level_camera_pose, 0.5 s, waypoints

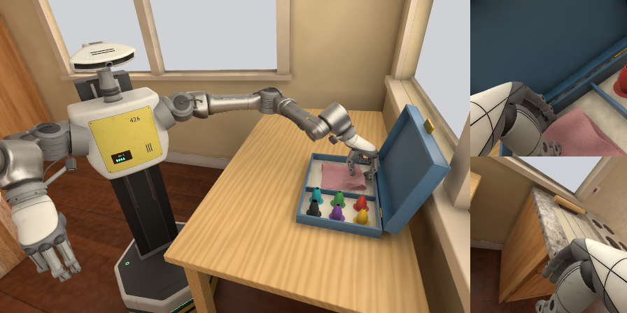R -386 428 356, 0 100 0, 54 -1 -84, 36, tips 14 24 134, 25 77 135, 7 77 135, -11 43 72. L 396 565 769, 0 100 0, -93 0 36, 28, tips 15 -27 134, 27 -74 135, 7 -68 134, -11 -45 69. Base. Camera 601, -5 51 86, 100 9 0
R403607339500600500554499416036t500500500i500500500m500500500r500500500 L599641442500600500407500536028t500500500i500500500m500500500r500500500 B500500500

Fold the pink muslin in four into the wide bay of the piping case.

R403607339501600500554499416036t500501500i501500501m500501500r500501500 L601633441500600500407500536037t500502500i499496500m501487502r500501502
